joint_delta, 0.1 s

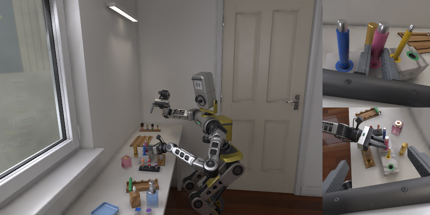R joints 85 38 -38 113 -84 82 1, 409 -50 298, 34 75 -57, 94 -31 14, 110. L joints 40 54 -47 120 -143 27 28, 519 106 85, 74 -64 -20, -65 -76 0, 19. Torso joints 218. Base. Camera 583 1533 678, -12 -97 -21, -99 13 -3

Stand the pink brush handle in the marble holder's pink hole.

L505501498501506505500513 B500500500
